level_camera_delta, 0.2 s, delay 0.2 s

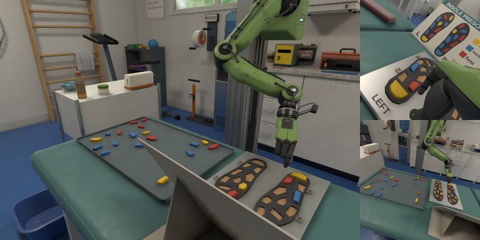R 344 389 623, -2 100 -7, -42 -7 -90, 19, tips 15 23 124, 15 71 126, 7 43 74, -10 40 66. Base. Camera 452, -1 36 93, 100 2 0

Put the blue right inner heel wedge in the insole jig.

R476497540507463500501t500499500i500500500m500500499r500500500 B500500500
